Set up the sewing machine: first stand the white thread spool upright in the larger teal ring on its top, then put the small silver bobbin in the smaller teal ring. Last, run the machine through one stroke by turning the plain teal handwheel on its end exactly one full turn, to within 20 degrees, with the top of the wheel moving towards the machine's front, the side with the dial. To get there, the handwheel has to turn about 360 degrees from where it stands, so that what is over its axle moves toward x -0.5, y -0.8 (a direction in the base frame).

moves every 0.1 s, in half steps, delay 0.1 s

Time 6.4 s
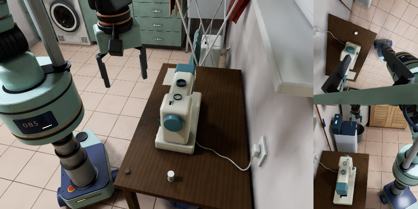C543 R479576351500600500405500468080e399491395

hold
R500504500
R500518500e500518500
R500538500e500536500
R500558500e500554500
R500568500e502562500
R498568500e502562500
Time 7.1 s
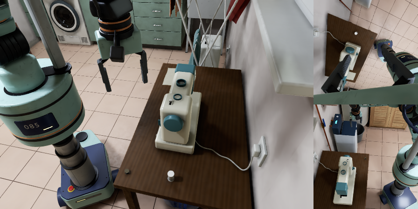C543 R479580351500600500405500468080e399494394

R498560502e500560500
R498542502e496552502
hold
hold
R500500500
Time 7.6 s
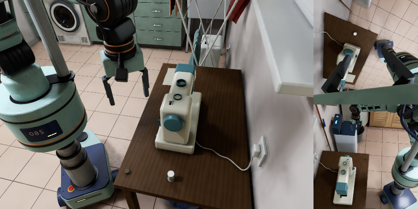C543 R478591351500600500405500468080e399505395

hold
hold
R506520502500498500500
R512542502500494500500
R522578505500490500500
R530608505500486500500
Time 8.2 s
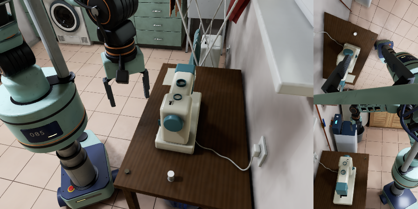C543 R479593351500600500405500467080e399506394

R534630507500484500500
R538642509500480500500
R540648509500478500500
R540650509500478500468
R540650509500478500500
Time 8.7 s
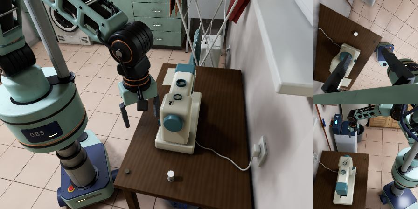C543 R485615352500600500409500458080e409513389

R540650509500478498500
R542650509500476498500
R542652509500476498500
R542652509500476498500
R542652509498476500500
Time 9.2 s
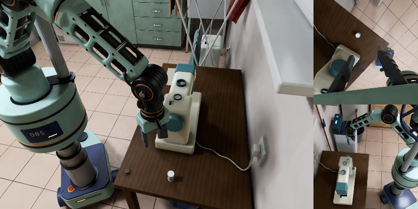C543 R493643354500600500417500445048e423527382

R540650509500478500500
R540650509500478500500
R538650509500480498500
R536646507500480498500
R528634505498484498500
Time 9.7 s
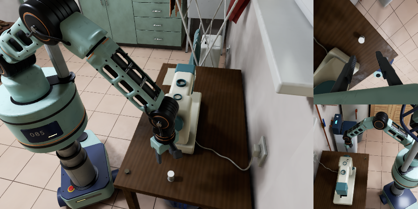C543 R501671355499600500425500433048e436547378

R520616503498488500500
R512590504
R506562502500496500500
R502538502
R500520500
